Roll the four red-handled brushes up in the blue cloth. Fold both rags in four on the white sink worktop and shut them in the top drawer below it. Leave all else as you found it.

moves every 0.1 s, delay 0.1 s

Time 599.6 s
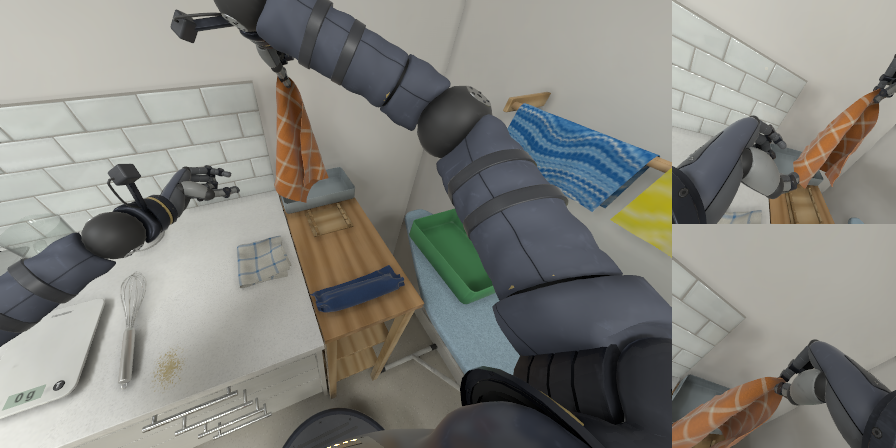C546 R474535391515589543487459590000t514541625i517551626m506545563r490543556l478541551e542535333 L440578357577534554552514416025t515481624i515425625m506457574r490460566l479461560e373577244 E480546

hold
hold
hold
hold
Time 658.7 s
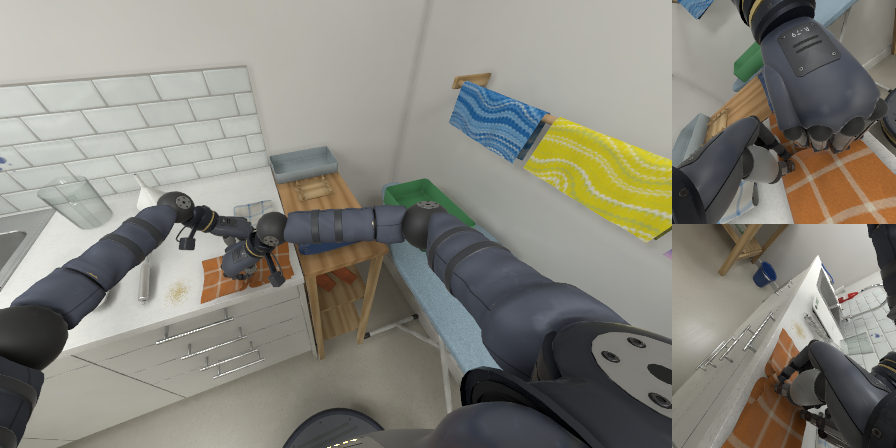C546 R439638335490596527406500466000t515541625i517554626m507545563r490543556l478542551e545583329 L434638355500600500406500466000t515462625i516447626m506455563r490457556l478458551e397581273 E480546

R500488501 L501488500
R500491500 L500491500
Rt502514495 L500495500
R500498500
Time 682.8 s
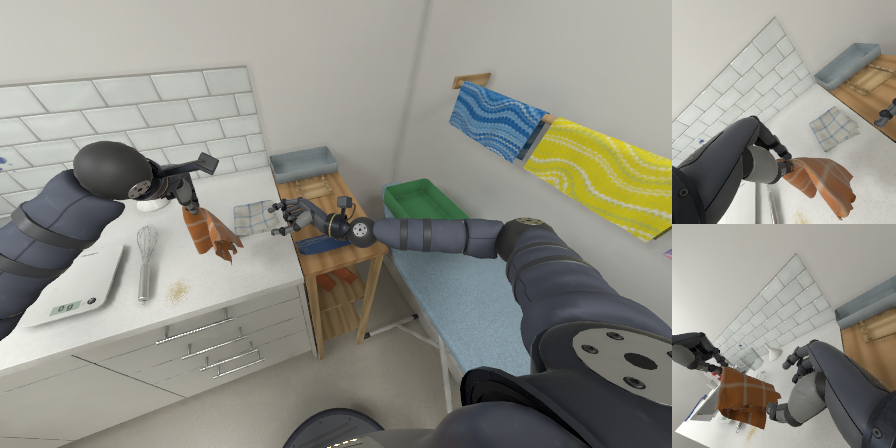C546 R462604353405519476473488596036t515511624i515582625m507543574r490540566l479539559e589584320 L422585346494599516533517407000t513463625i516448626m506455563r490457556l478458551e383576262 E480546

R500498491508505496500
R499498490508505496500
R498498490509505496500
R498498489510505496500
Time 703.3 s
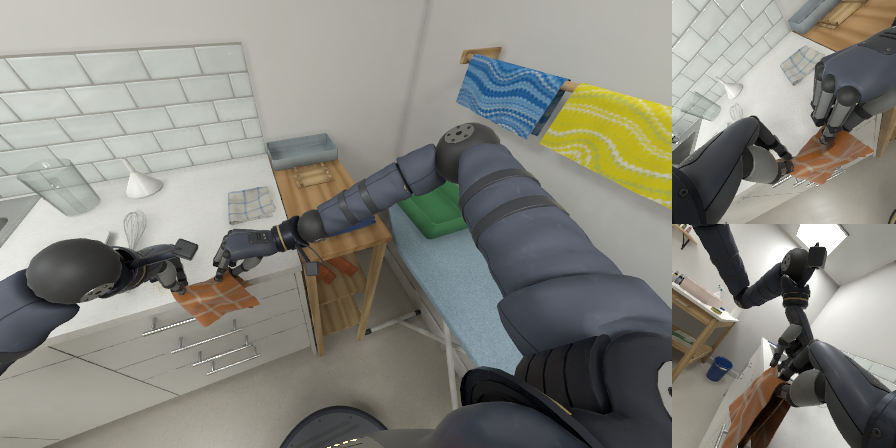C546 R440608316434571476433429476000t515538625i517552626m507545563r490543556l478542551e553548335 L422607311501600496534496406000t513463625i517448626m506455563r490457556l478458551e373583236 E480546

R496502510 L496502511
R496502511 L496502511501500501500
R496503512 L495503512
R496503513 L496503513501500500500
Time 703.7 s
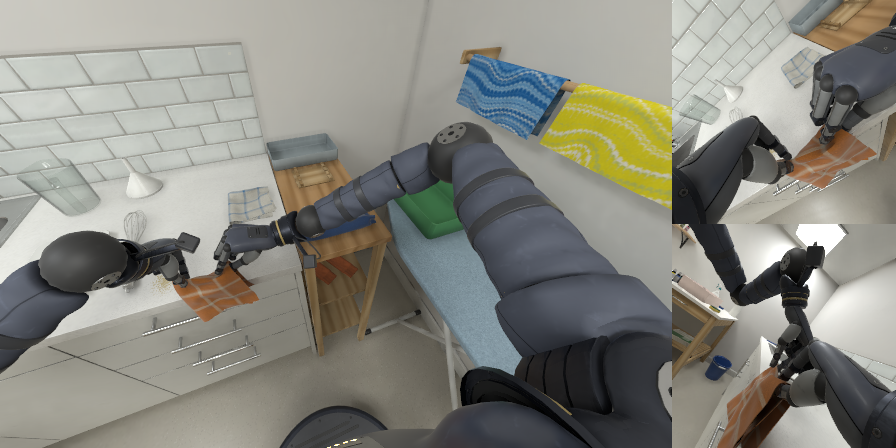C546 R438609321434571476433429476000t515538625i517552626m507545563r490543556l478542551e550548335 L420608315501600497534497406000t513463625i517448626m506455563r490457556l478458551e374584238 E480546

R495503514e495505500 L496503514502500500500
R495503514 L495503514
R495504514 L495503514
R495504515 L494504515
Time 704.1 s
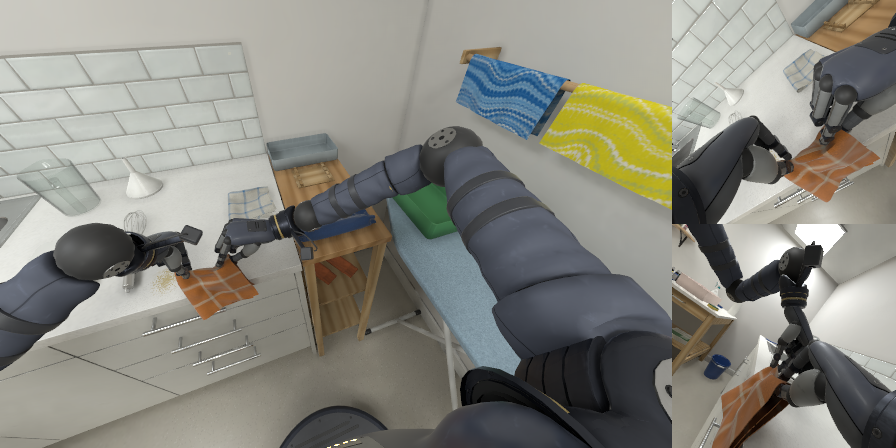C546 R436611327434571476433429476000t515538625i517552626m507545563r490543556l478542551e547550335 L418610321500600499534499406000t513463625i517448626m506455563r490457556l478458551e375585240 E480546

R494504515501500500500e492507500 L494504515e501501503
R494504515e494510500 L495504516e503500508
R495504515 L495505516499500500500
R495504516500500499500 L495505516
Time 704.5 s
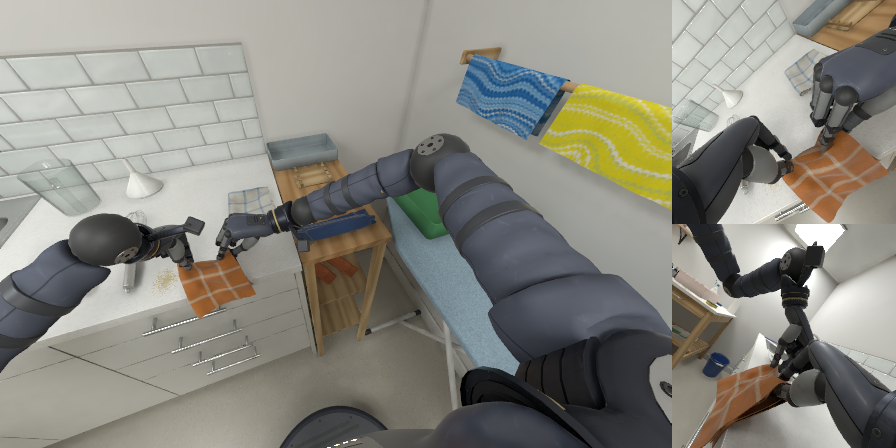C546 R434613334434571476433430476000t515538625i517552626m507545563r490543556l478542551e543552335 L415612328500600499534499406000t513463625i517448626m506455563r490457556l478458551e376585243 E480546

R494505516e490507499 L495505516499500499500e502502504
R494506515501500499500e491512499 L494505515
R495505515e493509498 L495505516499500500500
R495504515e491510498 L495505515498500500500
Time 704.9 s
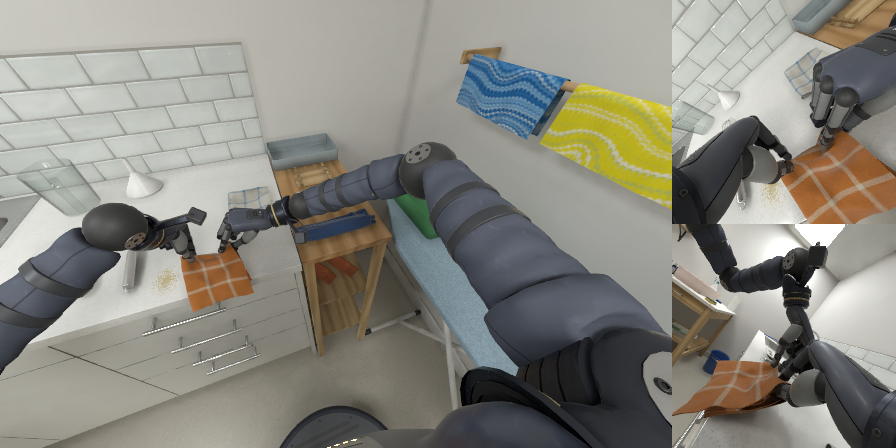C546 R431615340435572477432431475000t515538625i517552626m507545563r490543556l478542551e539556334 L413614335502600497533497406000t513463625i517448626m506455563r490457556l478458551e378585247 E480546

R495505515500500499500e490513498 L495505515
R495505514500501498500e493512498 L495505514499500499500
R495504513e493512498 L495505513498500499500
R495504512501502499500e494510498 L496505512
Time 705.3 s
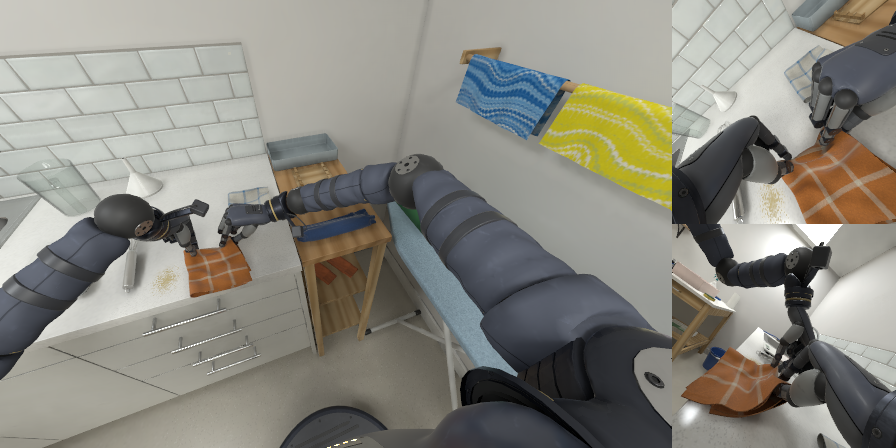C546 R429617347436573477431432476000t515538625i517552626m507545563r490543556l478542551e535562333 L411617342503600494533493406000t513463625i517448626m506455563r490457556l478458551e381585252 E480546

R496504512501503499500e495507498 L496505512498500500500
R496503511501503499500e496507498 L496505511498500500500
R496504510501503499500e495507498 L496505510498500499500
R496504510500503498500e494506498 L496505510
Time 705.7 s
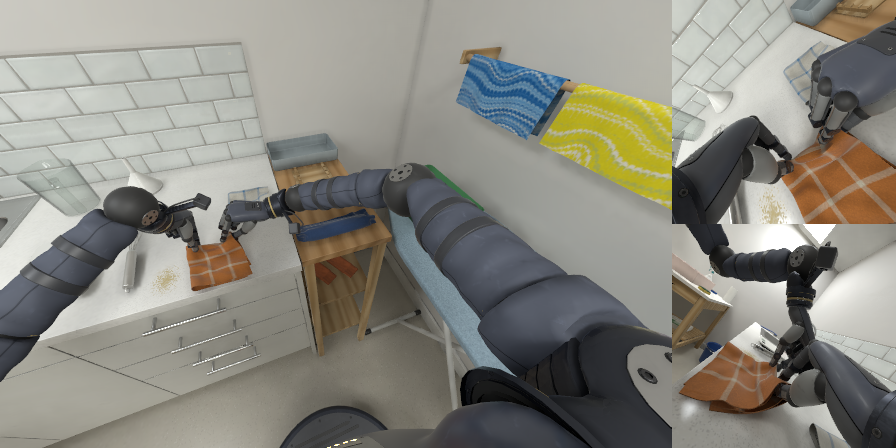C546 R427619352436574480429433477000t515538625i517552626m507545563r490543556l478542551e533564332 L409619346503600491533490406000t513463625i517448626m506455563r490457556l478458551e382585255 E480546

R496503510500503499500e495503497 L497505510499500499500
R497503509500503499500 L497504509498500500500
R497503509501502499500 L497503509498500500500
R497503509501502499500 L498504508
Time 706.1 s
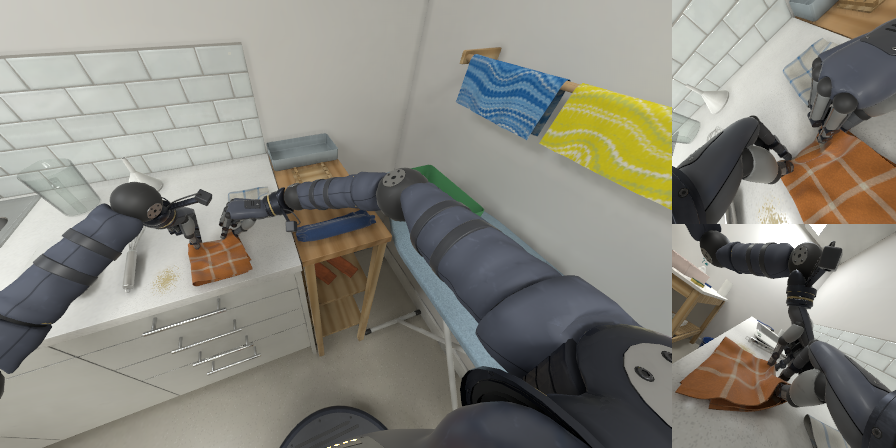C546 R426620356437576483427435480000t515538625i517552626m507545563r490543556l478542551e530566331 L408621350504599488533488406000t513463625i517448626m506455563r490457556l478458551e385585258 E480546

R497503507501502499500 L497504507499500499500
R498502504 L498502505
R500500501500501500500
hold
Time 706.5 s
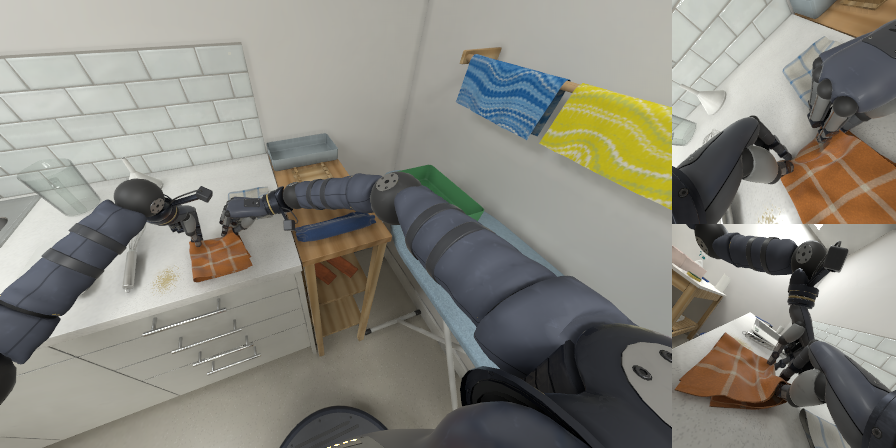C546 R425622359437576485426436481000t515538625i517552626m507545563r490543556l478542551e528567330 L407622353505599487533486407000t513463625i517448626m506455563r490457556l478458551e386585261 E480546

L500500499
R500500500
hold
Rt503526489
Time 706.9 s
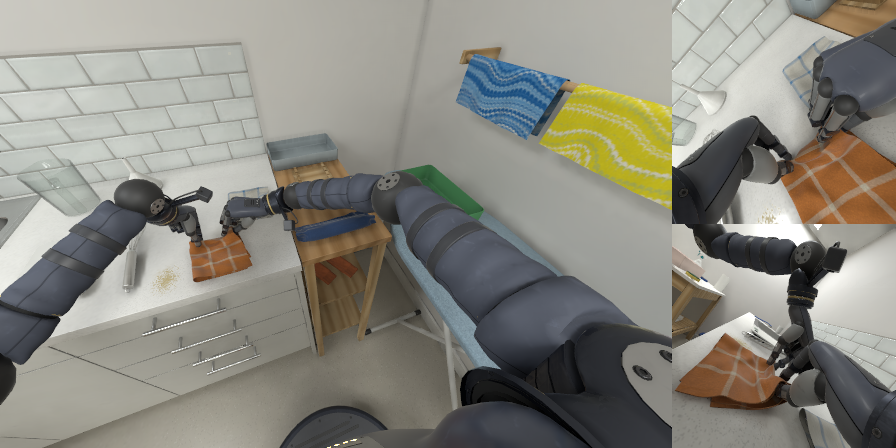C546 R425621359437576485426435482000t515538625i517552626m507545563r490543556l478542551e528567331 L407622353505599487533486407000t513463625i517448626m506455563r490457556l478458551e386585261 E480546

R499499500t502519492i503482492m500499502r500499502l500499501
R498498500t501504497i500498498m500499506r500499504l500499503
R498498499t500494499i498509499m500497508r500498508l501498506
R498498499t499493499i497511499m500499508r500499505
R498498499t500492500i498511500m500500503l500499502
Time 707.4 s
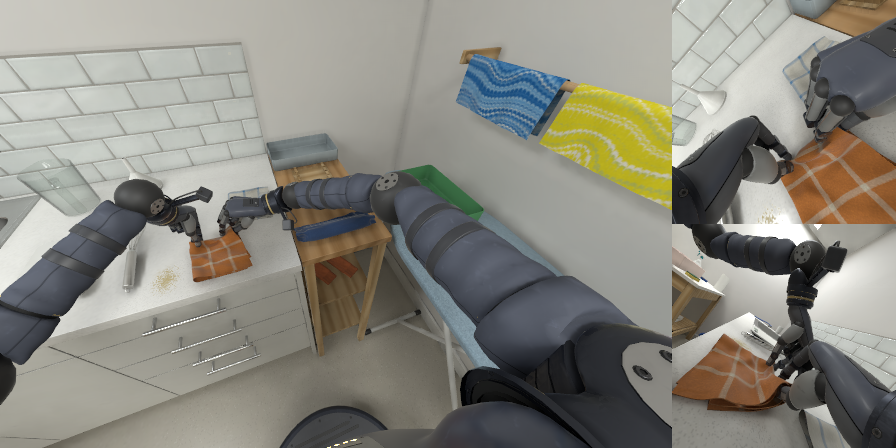C546 R424621358437576485426435482000t515537624i517554625m507543569r490541561l478540554e528567330 L407622353505599487533486407000t513463625i517448626m506455563r490457556l478458551e386585261 E480546

R498497499t500497500i499504500m500500502r500500502l500500502
R499498497i500500501m499501502
R501499494r500500502
R503500493i500499500l500500501
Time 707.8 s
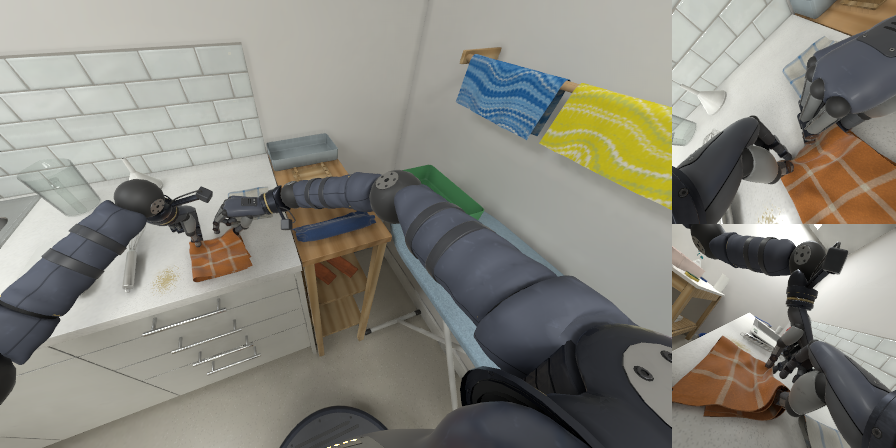C546 R423620358437576485426435482007t515531624i515563625m507543573r490541564l478539558e528566331 L407622353505599487533486407000t513463625i517448626m506455563r490457556l478458551e386585261 E480546

R503500494r500499501
R503501493
R502501494l501500501
R502500496
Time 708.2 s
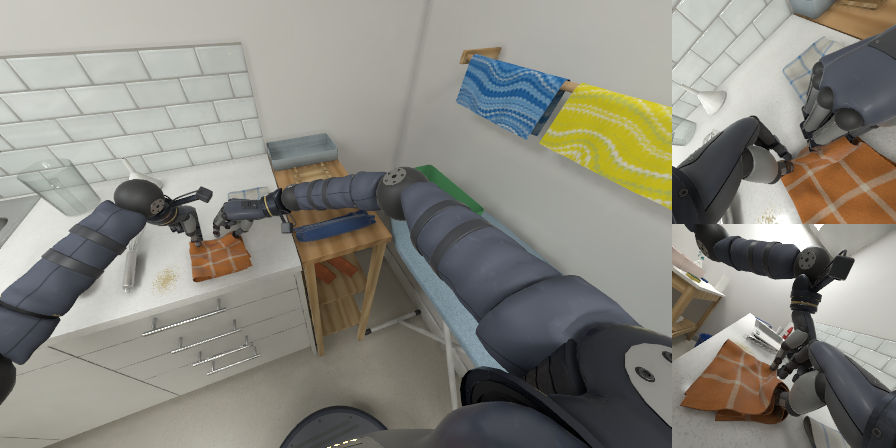C546 R424620355437576485426435482007t515531624i515562625m506544574r490540566l478539559e531565332 L407622353505599487533486407000t513463625i517448626m506455563r490457556l478458551e386585261 E480546

hold
R500500500
hold
hold
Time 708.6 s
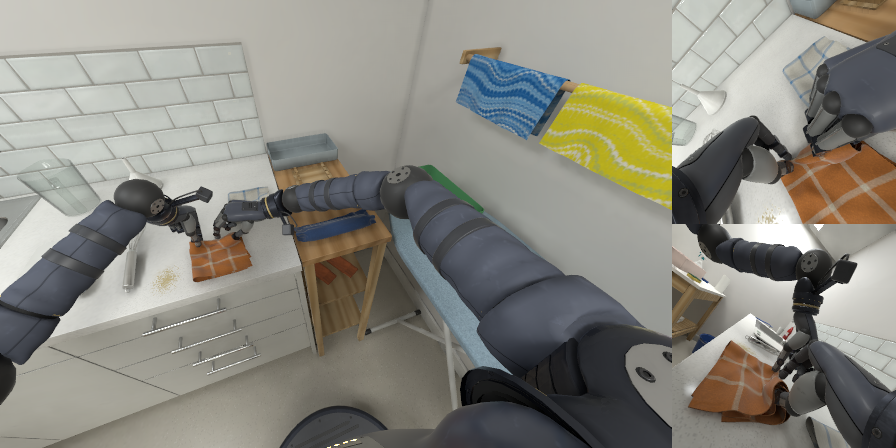C546 R425620354437576485426435482007t515531624i515562625m506544574r490540566l479539560e532565332 L407622353505599487533486407000t513463625i517448626m506455563r490457556l478458551e386585261 E480546

R501501500t500503500i500496500
R502502500t500504500
R503502500i500495500
R503502500t500503500i500495500
